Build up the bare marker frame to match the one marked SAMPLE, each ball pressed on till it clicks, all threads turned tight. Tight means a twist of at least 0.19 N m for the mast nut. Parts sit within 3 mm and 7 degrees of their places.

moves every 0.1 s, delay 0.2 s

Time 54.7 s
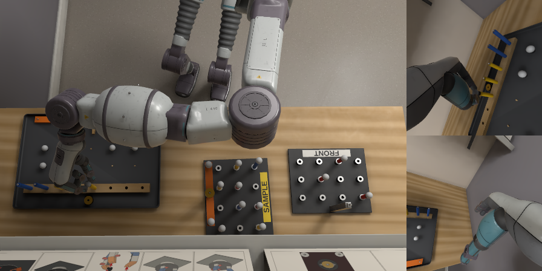C575 R335711323500600500454500411119t521486652i530630654m506630655e325730432 L414764284533590471553508584004t521459653i524426655m509444579e526705314

hold
L501505500t502489497i502512496
L500509500t502482495i503518494m500501500
L500510500t503481494i504520493
L500511500t504481494
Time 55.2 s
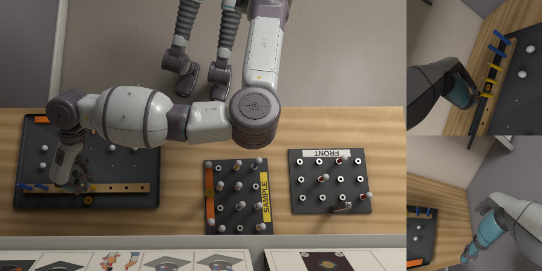C575 R335711323500600500454500411119t521486652i530630654m506630655e325730432 L414764284533590470553508584003t521458653i524426655m509444579e526705314

hold
Lt504482494i503521492m500499500
L501504499
L501498499
L500491499
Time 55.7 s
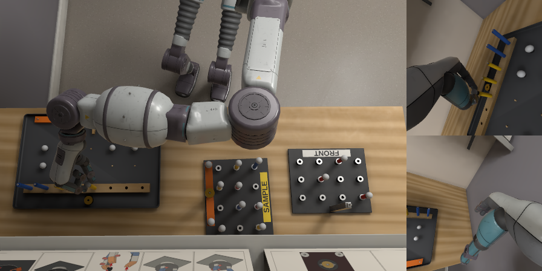C575 R335711323500600500454500411119t521486652i530630654m506630655e325730432 L414765285533590470553509584001t518456652i525426655m509444579e526706313

L500484499
L500482500
L500486500e500491502
L500493500e499492502
Le499496501
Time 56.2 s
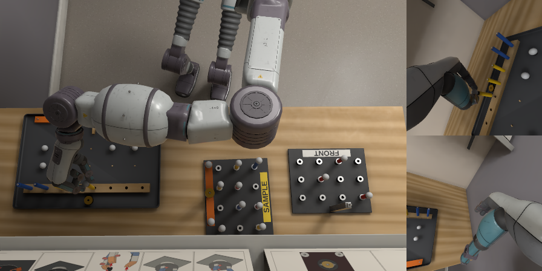C575 R335711323500600500454500411119t521486652i530630654m506630655e325730432 L414759284533590471553508584002t519457652i526426655m509444579e526704314

L500500500
hold
hold
hold
hold
L501487500t505484495i501518493
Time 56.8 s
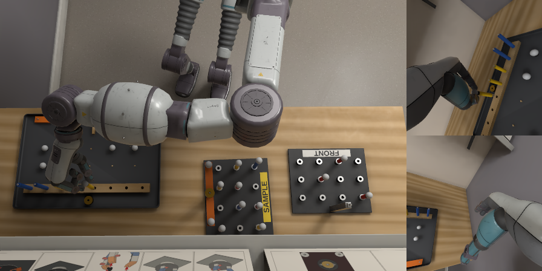C575 R335711323500600500454500411119t521486652i530630654m506630655e325729432 L414758284533590471553508584002t519457652i526426655m509444579e526702314

L504474500t505486496i501517494
L511460500t504487496i501515495e511479504
L520457499t503487497i502514496e520477504
L530456499t502488497i502513496e529477504
L539461498501499500500e537482503
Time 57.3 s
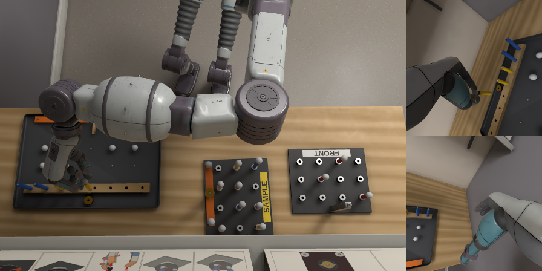C575 R335711323500600500454500411119t521486652i530630654m506630655e325729432 L417747284533590470553508584003t521458653i524426655m509444579e528698315

L545467498i502512496e543486503
L549472497e546488504
L552479498
L553481497501499499500
L554486498e549499507
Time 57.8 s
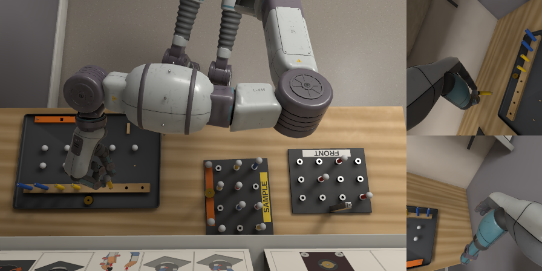C575 R335711323500600500454500411119t521486652i530630654m506630655e325729432 L439729283533590471552508585003t520459653i524426655m509444579e548689317

L555489497501498499500t502488497e550498510
L556491497501498500500e551503511
L556492497e551505513
L556494497502498500500e551506515
L556495497e549507517
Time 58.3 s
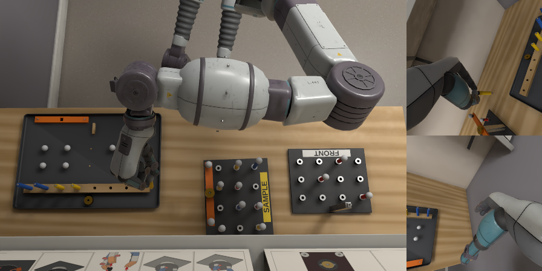C575 R335711323500600500454500411119t521486652i530630654m506630655e325729432 L467722282533590472551508586004t520459653i524426655m509444579e575689321

L556497498e549510519
L556497498501499499500e549511521
L557498497501498499500e546513522
L556499497t501488496e544513524
L556501497501498500500e544516526
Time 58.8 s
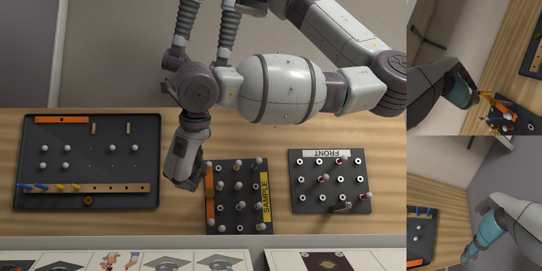C575 R335711323500600500454500411119t521486652i530630654m506630655e325729432 L496720281534590474549507587004t520459653i524426655m509444579e601693331

L556501497e543515529
L556502498501499500500
L556503498501499499500
L556505497501498499500
L556507497e535518534
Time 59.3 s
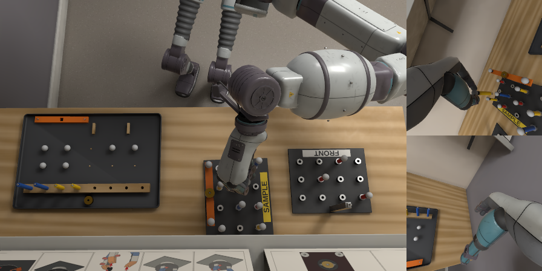C575 R335711323500600500454500411119t521486652i530630654m506630655e325729432 L525721280535590475547506588004t520459653i524427655m509444579e624702345

L555508497501499500500
L555510498501499500500
L555513498501498500500
L554516497
L552520497
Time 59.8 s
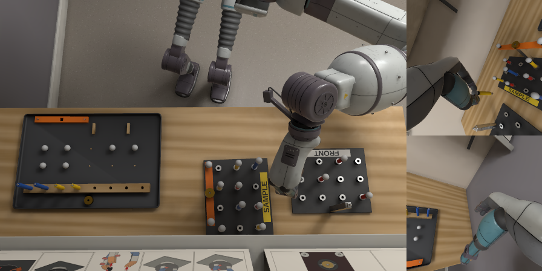C575 R335711323500600500454500411119t521486652i530630654m506630655e325729432 L554725279536591477545505589004t520459653i524427655m509444579e641712363

L550524498
L546531498500499500500
L541537498t500488497i502511497
L531543499
L520544500
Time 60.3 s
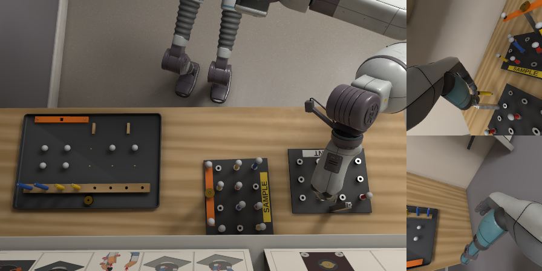C575 R335711323500600500454500411119t521486652i530630654m506630655e325729432 L579737278536591478544504590004t520459653i524427655m509444579e653723382

L510538500
L503529500
L500516500500500500500
hold
hold
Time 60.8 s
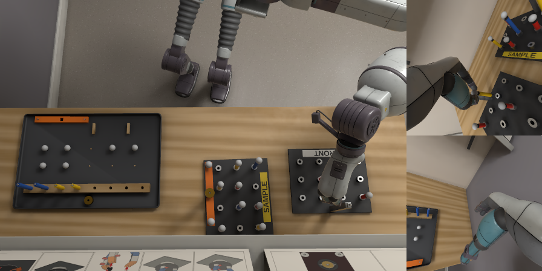C575 R335711323500600500454500411119t521486652i530630654m506630655e325729432 L587756278536591478544504590003t518458653i525426655m509444579e658729393

hold
L498503500502500500500
L497507499504500499500
L497508499t503488496
L499507499
L500506500
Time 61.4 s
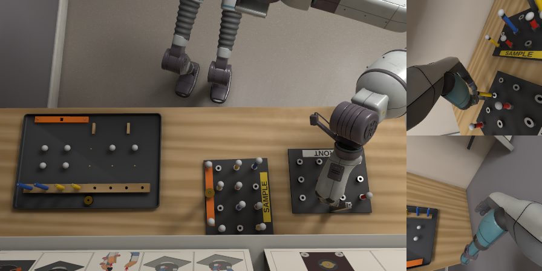C575 R335711323500600500454500411119t521486652i530630654m506630655e325729432 L586758277537591481544501590003t518458653i525426655m509444579e657728392

L500506501
L500504501
hold
hold
hold
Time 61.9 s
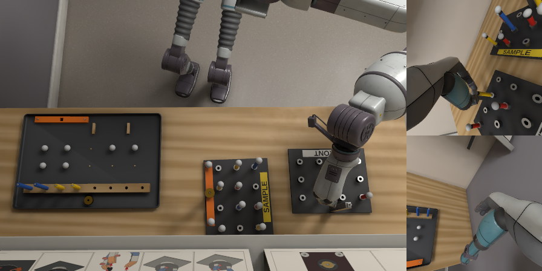C575 R335711323500600500454500411119t521486652i530630654m506630655e325729432 L586761278537591482543500590003t518458652i525426655m509444579e657729392

L500503500
L500506500t502492498i501509497
L500506500t501497499i500503499
L500504500t500501500i500499500
hold
L500501500i500499500
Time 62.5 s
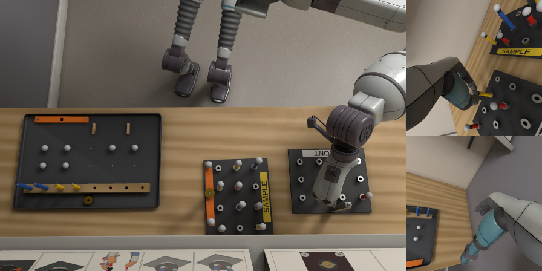C575 R335711323500600500454500411119t521486652i530630654m506630655e325729432 L586763278537591482544500590004t518459652i524426655m509444579e657729392

Lt500501500
L500498500t500503500i500497500
L499488500t501508500i499492499m500501503
L496476500t503507501i499493500m500500507
L485465502t503504501i499496500m500500507
L473461505500501500500m500500507
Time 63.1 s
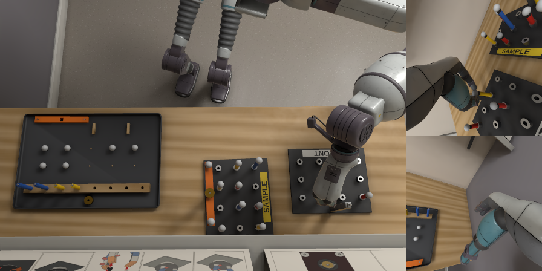C575 R335711323500600500454500411119t521486652i530630654m506630655e325729432 L586762278537591482544500590010t518463652i524421655m509444580e657729392

L460465508m500501503
Re499500500 L451473510500501500500m500500503e485484467
L446481510500501500500m500500503e482481464
L442482512500502500500e479477463
L439485513500502500500m500500502
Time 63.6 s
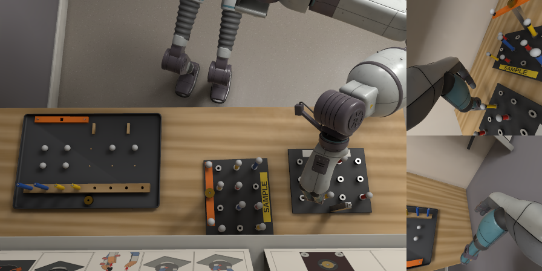C575 R335711323500600500454500411119t521486652i530630654m506630655e325729432 L571745280536591481545501589016t521467653i523417655m509445588e653725381

L443491512500502500500m500501502
L443493511499503501500
L444495511e470480464
L444496511499502501500
L443496512499503500500
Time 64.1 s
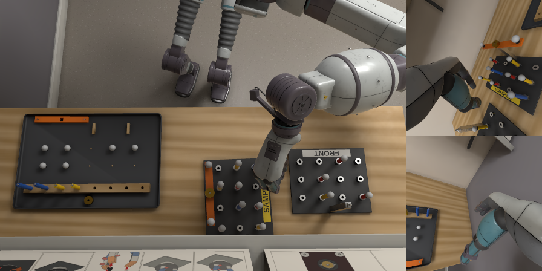C575 R335711323500600500454500411119t521486652i530630654m506630655e325729432 L542739286535591478548502588016t521467653i523417655m509446592e641714361

L443498512499503500500e461483464
L443498511499503501500e458482466
L443499511499503501500e457482468
L443500512499503501500e454484469
L443500512499503501500e453485471
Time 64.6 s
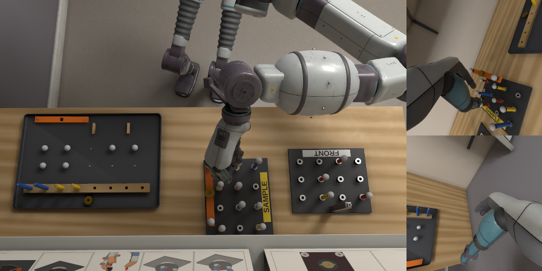C575 R335711323500600500454500411119t521486652i530630654m506630655e325729432 L512737292534591475552504585016t521467653i523417655m509446593e622705342

L443500511499503501500e450486473
L443501511499503501500e449488475
L443502511499503501500e447490477
L443502512499504501500e447489481
L443502512499504501500e447491483
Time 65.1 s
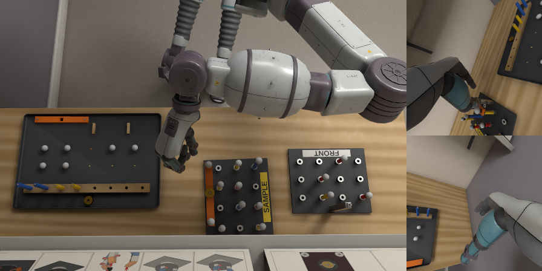C575 R335711323500600500454500411119t521486652i530630654m506630655e325729432 L483737297531591472556506583016t521467653i523417655m509446593e596697327

L444504512499503501500e446494485
L444505511499503501500e445494488
L444506511499503501500e445497490
L443506512498503501500e444496493
L444508512499503501500e444500495
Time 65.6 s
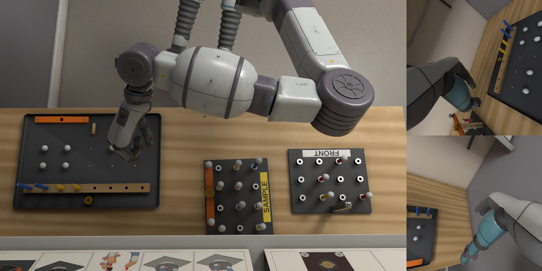C575 R335711323500600500454500411119t521486652i530630654m506630655e325729432 L453739303529591470560507579016t521467653i523417655m509446593e568692318

L444509512499503501500e446502497
L445512511499503501500e447504499
L445514510e445504502
L446517511499502501500e447508503
L446520511499502501500e448510505
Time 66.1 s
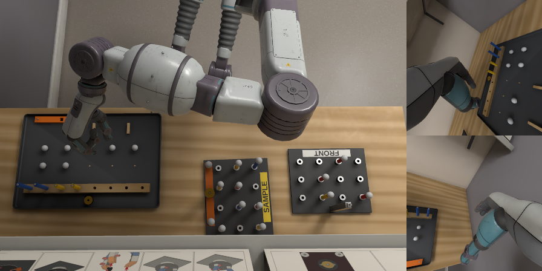C575 R335711323500600500454500411119t521486652i530630654m506630655e325729432 L424743309527591467564509577016t521467653i523417655m509446593e539692316

L449526510498502501500e451513506
L454531509499502501500e457516506
L464539507499502502500e465522504
L475543504e477524501
L488539501499501501500
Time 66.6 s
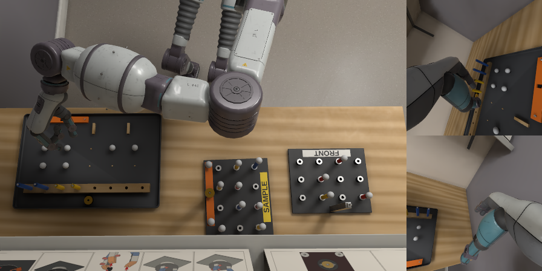C575 R335711323500600500454500411119t521486652i530630654m506630655e325729432 L397755314526590466566509575016t521467653i523417655m509446593e512697318

L497530500
L500516500
L501506500
hold
hold
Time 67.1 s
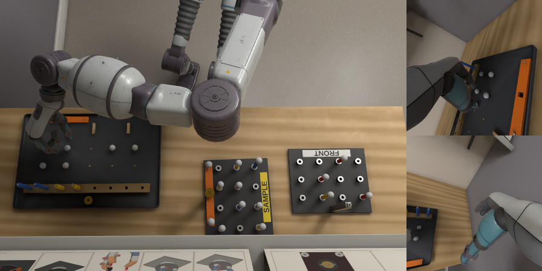C575 R335711323500600500454500411119t521486652i530630654m506630655e325729432 L390772315525590465567511574016t521467653i523417655m509446593e505707318

L500511500
L500520500e498509499
L501523500e498509499
L500517500t500498500i500502500
L500512500t500494500i500506500
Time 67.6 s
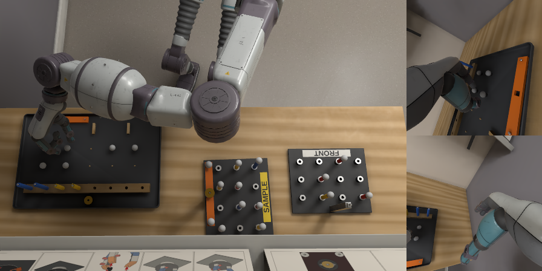C575 R335711323500600500454500411119t521486652i530630654m506630655e325729432 L390776315524590465567511574016t521467653i523417655m509446593e504709318

L500507500t500491500
L500503500t500495500i500506500
Lt500495500i501506500
Lt500498499i500503499
Lt501494498i501506498m500500498
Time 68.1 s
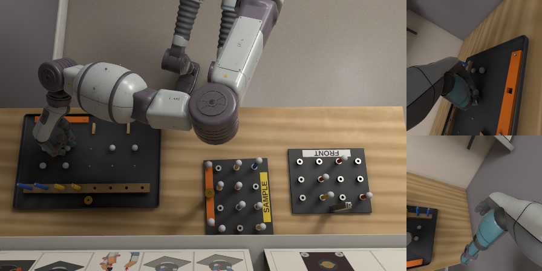C575 R335711323500600500454500411119t521486652i530630654m506630655e325729432 L390781315524590465567511574005t521460653i523422655m509446593e504712318

Lt501491497i501508497m500501496
L500499500t501490497i501509497
L500492500m500500496
L500482499m500500496
L501469497m500500496e506483501
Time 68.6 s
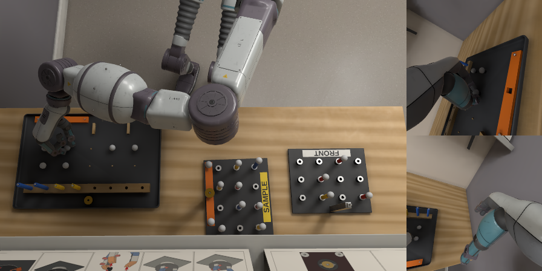C575 R335711323500600500454500411119t521486652i530630654m506630655e325729432 L390781315524590465567511574002t521458653i524425654m509446589e504712318

Re500498501 L504460492m500500496e509477501
Re500498501 L508456481e516477500
L512461470m500500496e522483497
L515470459501500500500e527488495
L518481453e527494494
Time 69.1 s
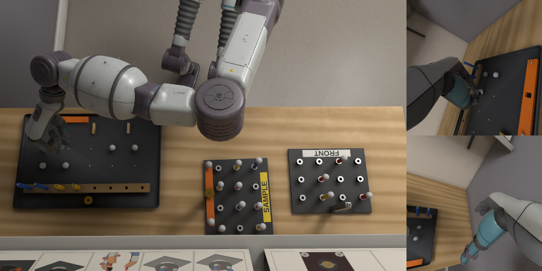C575 R335711323500600500454500411119t521486652i530630654m506630655e324729433 L392766312524590465567511574002t521458653i524425654m509446583e508704318

L519491451t502491498m500499498e528500493
L517501455e524506493
Re501502497 L512509468e516509496
L507513481e510509496
L503512493e504506498
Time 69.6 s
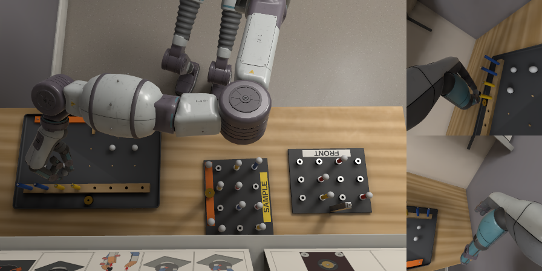C575 R335711323500600500454500411119t521486652i530630654m506630655e324729433 L401757289524591466567510574003t521458653i524425654m509445579e521702315

L501504497e502502499
hold
hold
L499502500
L498503499500500499500
